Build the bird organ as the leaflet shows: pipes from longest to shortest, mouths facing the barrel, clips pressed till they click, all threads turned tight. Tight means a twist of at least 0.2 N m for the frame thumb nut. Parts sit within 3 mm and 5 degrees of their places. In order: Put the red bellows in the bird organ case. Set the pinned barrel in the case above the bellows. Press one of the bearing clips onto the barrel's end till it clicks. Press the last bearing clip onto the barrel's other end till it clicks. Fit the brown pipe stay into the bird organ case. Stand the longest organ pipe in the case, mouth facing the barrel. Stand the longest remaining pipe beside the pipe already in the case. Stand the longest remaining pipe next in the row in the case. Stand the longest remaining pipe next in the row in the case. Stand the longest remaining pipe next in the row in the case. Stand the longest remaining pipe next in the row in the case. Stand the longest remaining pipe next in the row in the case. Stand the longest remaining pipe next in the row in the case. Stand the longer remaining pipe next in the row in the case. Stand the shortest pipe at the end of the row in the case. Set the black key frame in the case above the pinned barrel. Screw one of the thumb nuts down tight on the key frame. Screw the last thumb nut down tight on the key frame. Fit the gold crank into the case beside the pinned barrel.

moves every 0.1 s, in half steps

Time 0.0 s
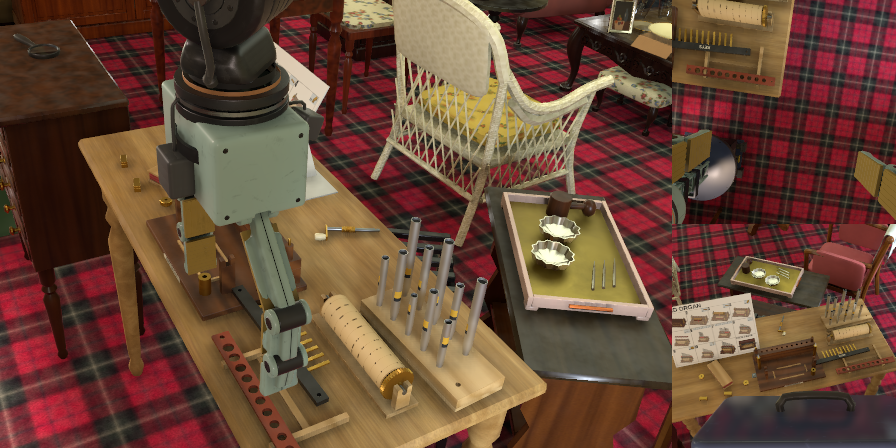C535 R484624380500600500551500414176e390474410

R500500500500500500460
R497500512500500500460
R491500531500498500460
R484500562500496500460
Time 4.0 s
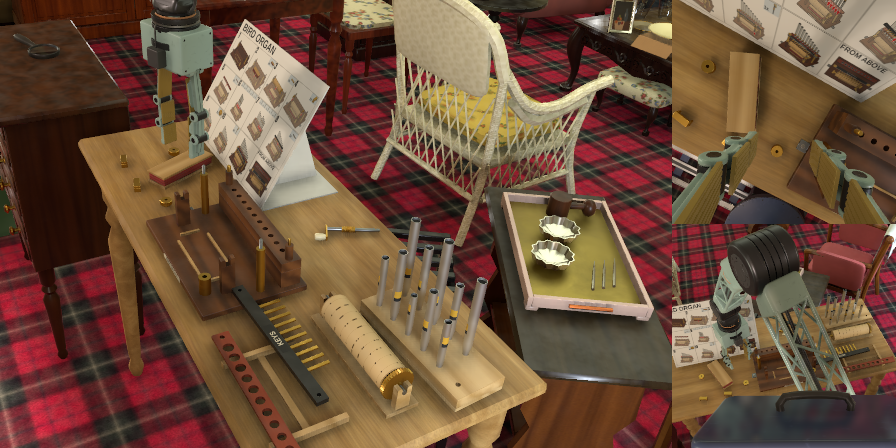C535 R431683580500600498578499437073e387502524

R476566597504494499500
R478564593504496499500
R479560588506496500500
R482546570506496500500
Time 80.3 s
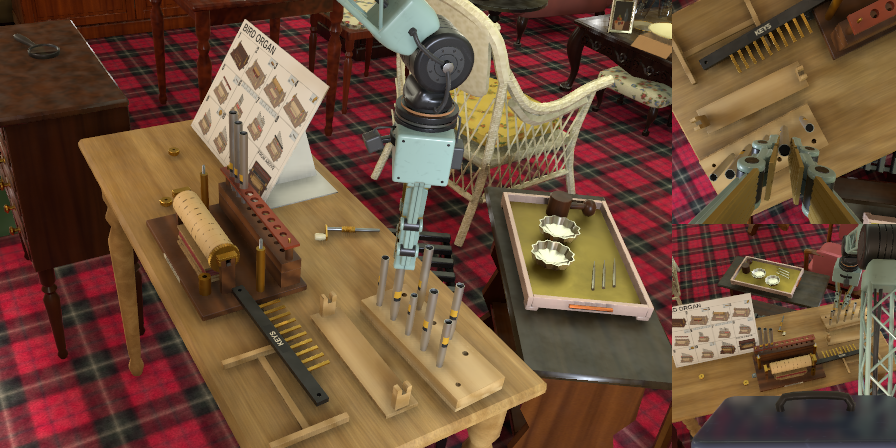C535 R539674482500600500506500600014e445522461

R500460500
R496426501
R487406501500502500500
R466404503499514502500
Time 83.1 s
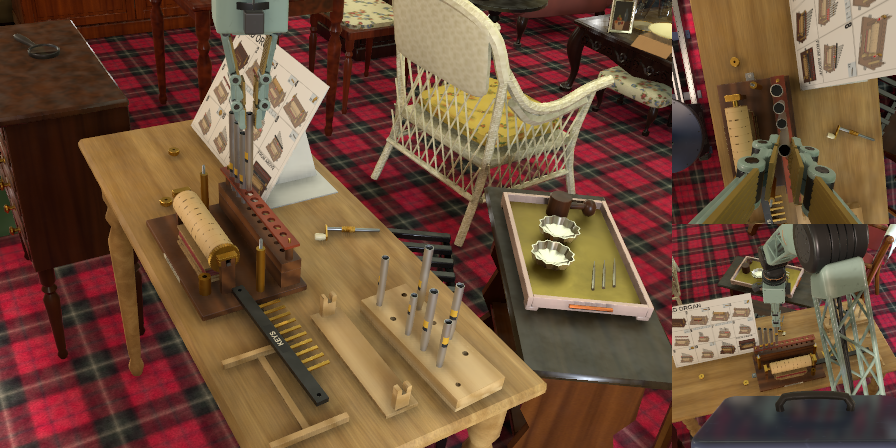C535 R470648545500600499597500524014e396488492

R501500498502500501500
hold
hold
R500508500
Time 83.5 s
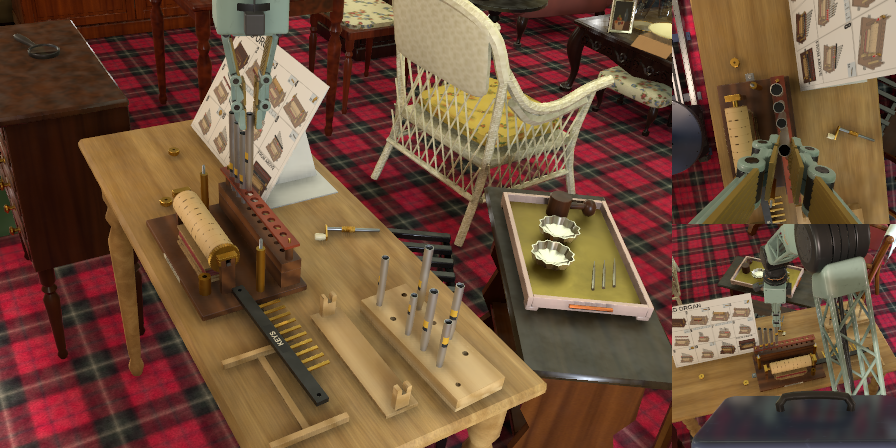C535 R470648544500600500597500524014e396488491

R500516500
R499528502498500499500
R498532501
R500534500
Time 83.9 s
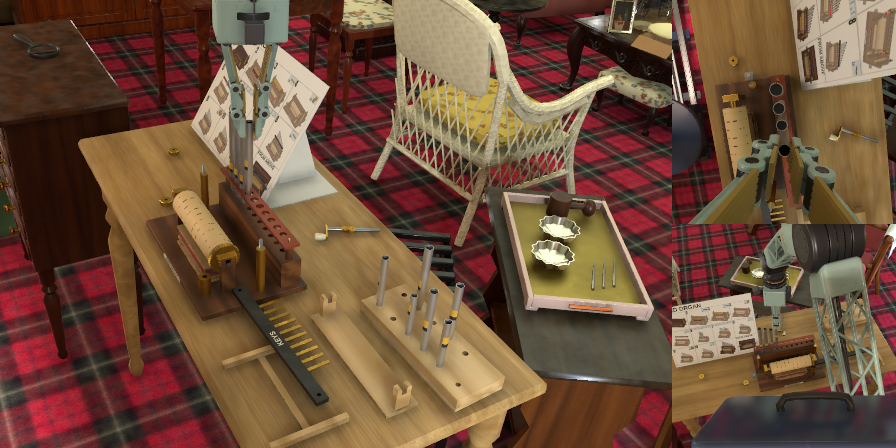C535 R469653545500600499597500524014e398490493

R501532498
R501526498
R500522500
R500520500
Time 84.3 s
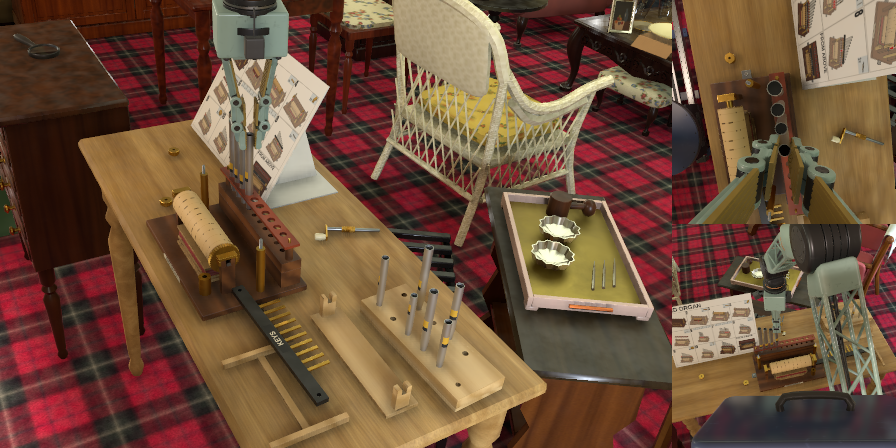C535 R470659544500600499597500524014e401493495

R500524500
R500522500
R500518500
hold
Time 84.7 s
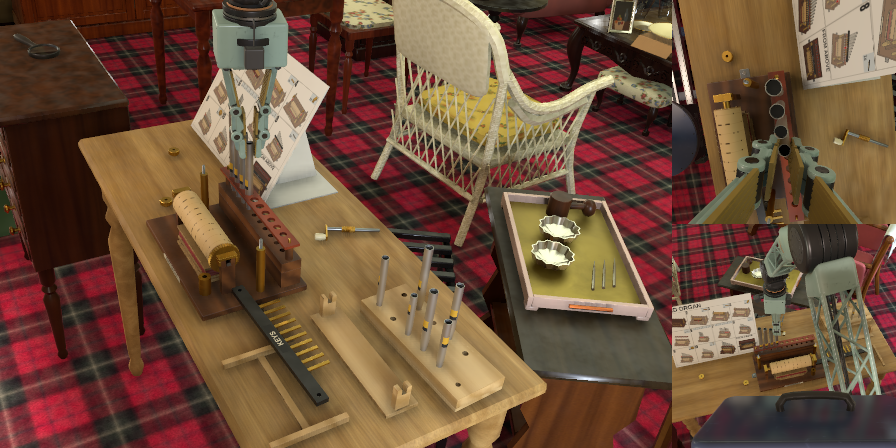C535 R470664544500600499597500524014e403495497

hold
hold
R500502500500500500512
hold
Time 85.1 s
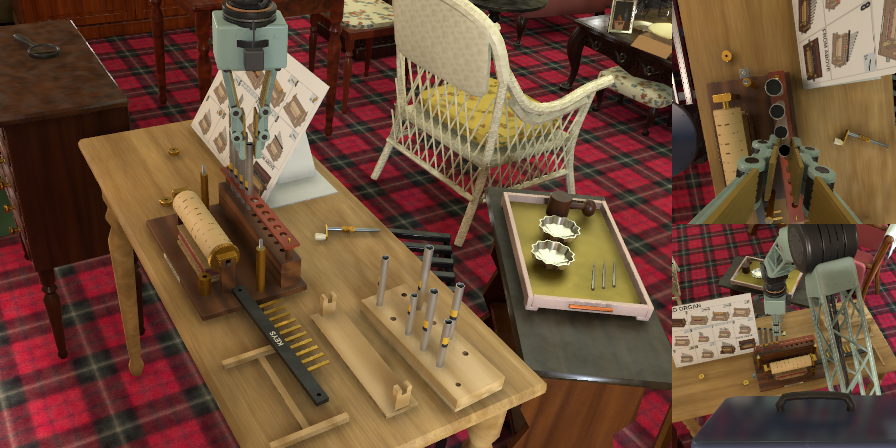C535 R470664544500600499597500524019e403495497

hold
hold
R500488500
R500470500
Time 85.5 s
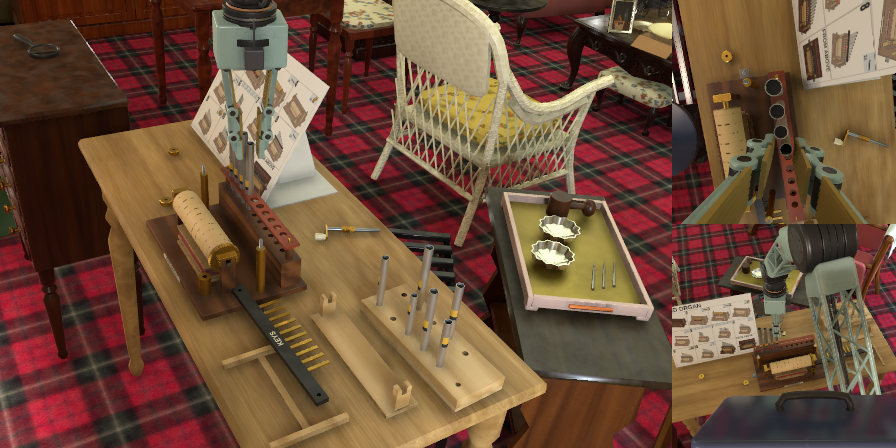C535 R470663544500600499597500524027e403495496

R502440499
R510412495
R531416480500502500500
R560448457500504500500
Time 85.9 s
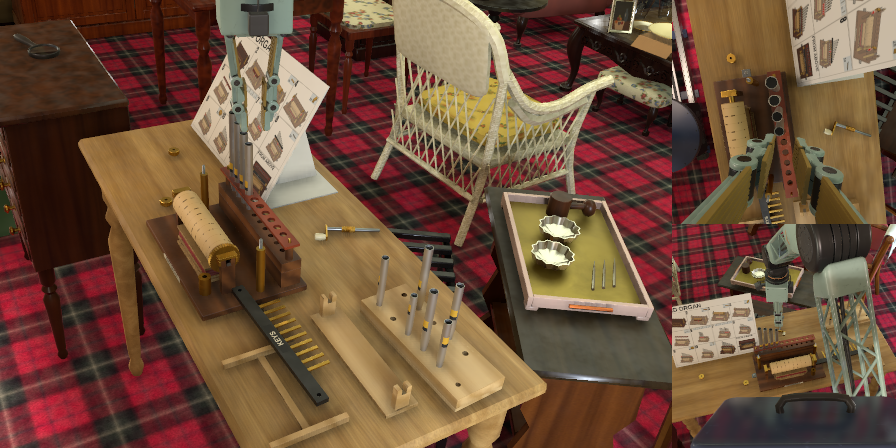C535 R474647542501600500597499523027e397488491

R585490441499504502500
R595518436499504502500
R596528434500504500500
R595534436501504498500
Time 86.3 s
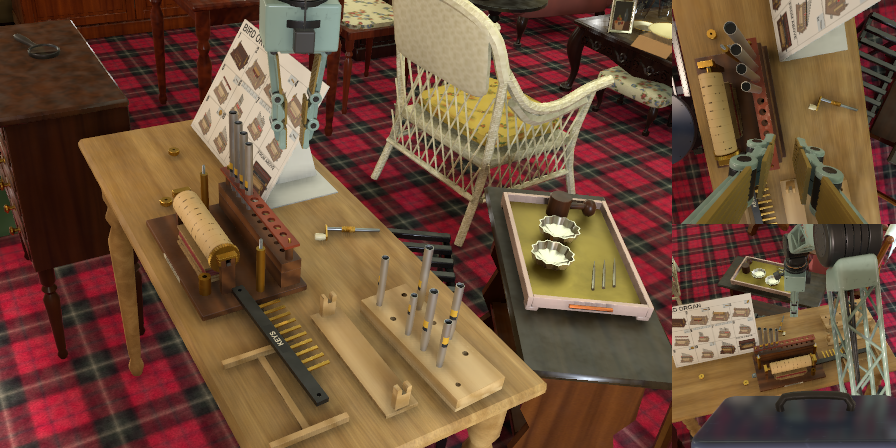C535 R493650529499600500598501521027e408494485

R596530434499506498500
R595532436
R597532436499504496500
R597532436499504496500
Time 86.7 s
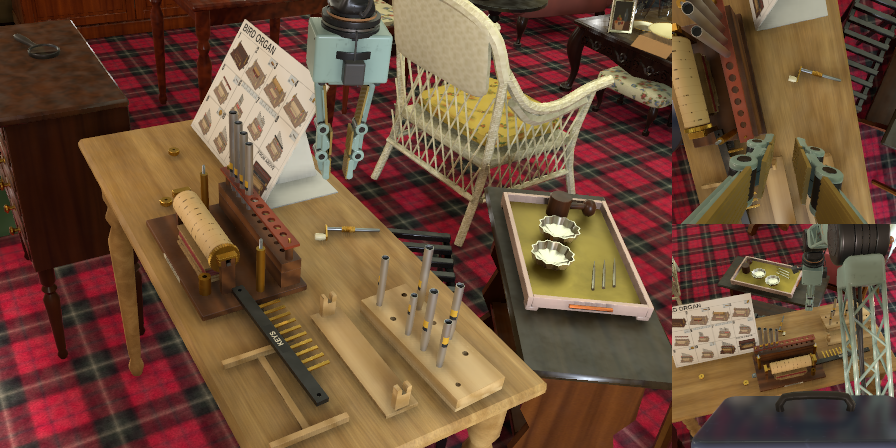C535 R513656515499600500598501517027e422503479

R596532434499504496500
R595534436499504496500
R595532436499504496500
R595532436499506496500
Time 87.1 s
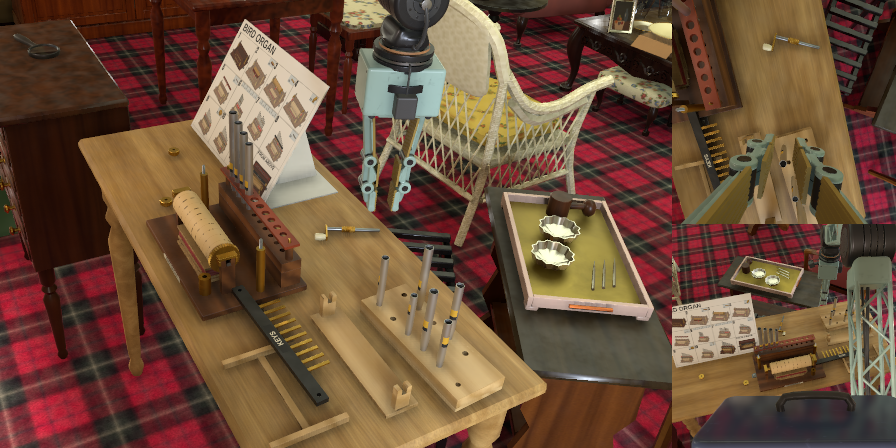C535 R532662502498600500599502515027e436514473

R591532437
R587530442499504496500
R571524454
R548516470499502496500
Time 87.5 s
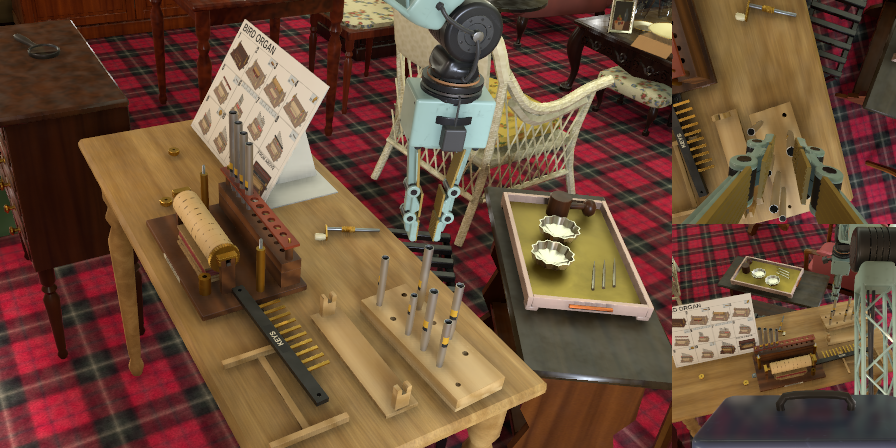C535 R548667491498600500599502512027e447527466

R525510484499502496500
R510506495
hold
hold
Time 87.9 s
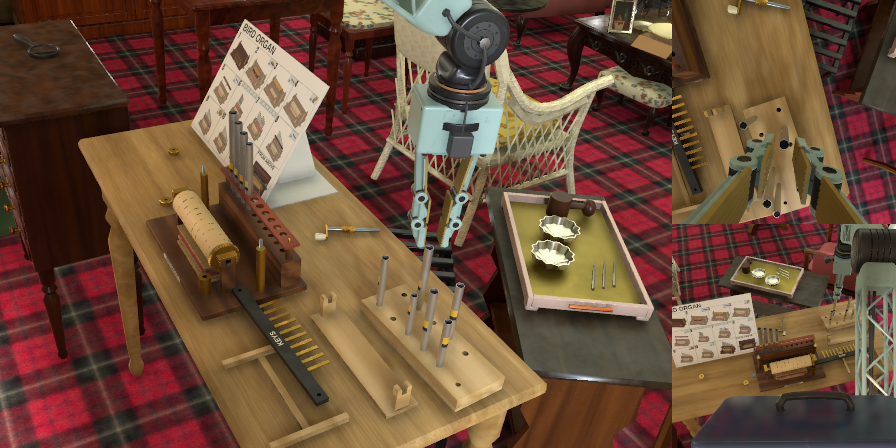C535 R550668490500600500599500511027e449529465

R500508500
R500520500
R500532500
R500536500
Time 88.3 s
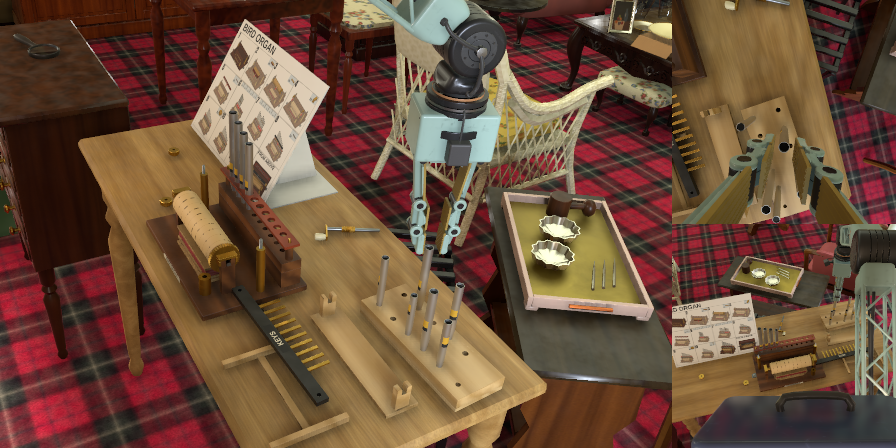C535 R550672490500600500599500511027e450530466

R500532500
R500520500501500498484
R500512500
R500506500
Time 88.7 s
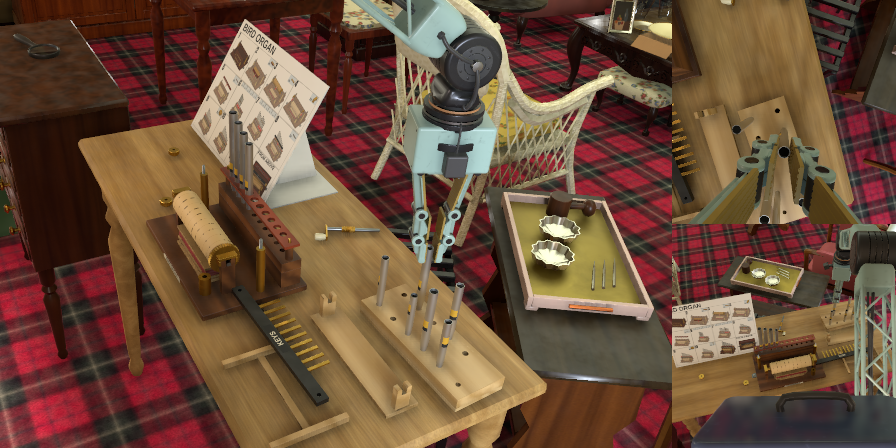C535 R550676490500600500599500511015e451532466

hold
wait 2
R500486500
R499462502
R497426503
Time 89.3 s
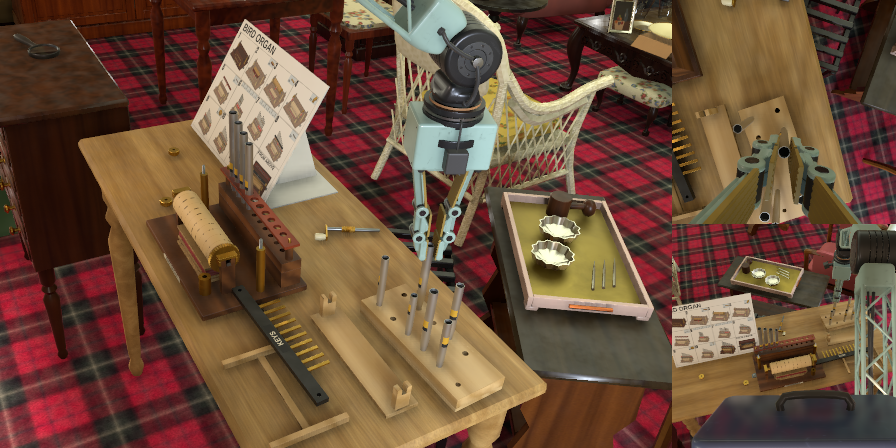C535 R550673490501600500599499511014e450530466

R490404507
R465408521499496502500
R441428539499490502500
R421458552499486502500
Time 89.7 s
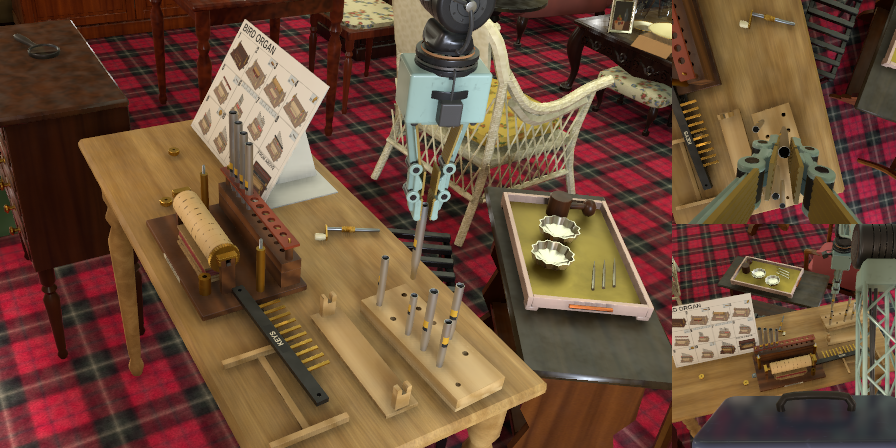C535 R544656494501600501599498515014e441518466

R411478558499486504500
R406490560499486504500
R403490562499486504500
R403488562499486504500
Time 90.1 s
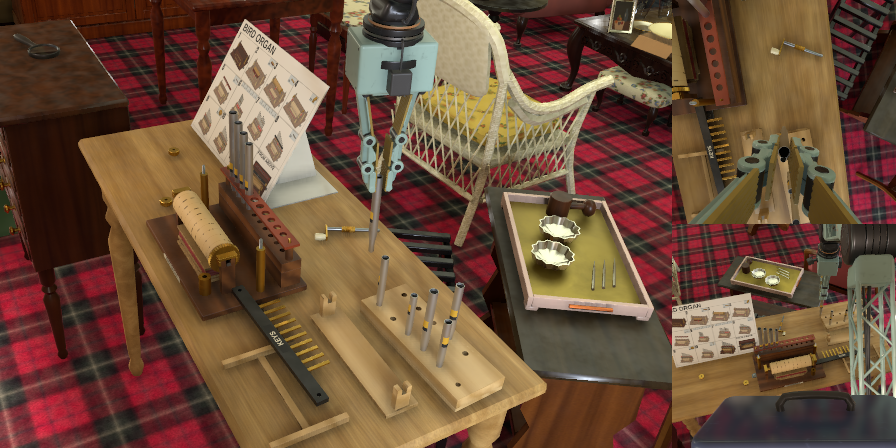C535 R525652506502600499597498525014e428506473

R405490562501486504500
R406492560501486504500
R406490560501486504500
R405488562501484504500
